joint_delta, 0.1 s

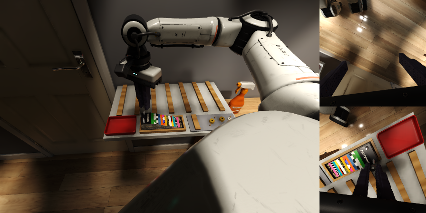R joints 101 51 -94 108 -82 92 -52, 437 -234 103, -1 0 -100, 95 32 -1, 15. L joints 136 49 -112 104 121 -98 51, 405 245 255, 0 0 -100, 0 100 0, 128. Torso joints 357. Base. Head -40 46. Camera 131 -52 457, 53 -45 -72, -65 -76 0

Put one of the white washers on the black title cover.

R499502500505494496503494 L500500500500500500500500
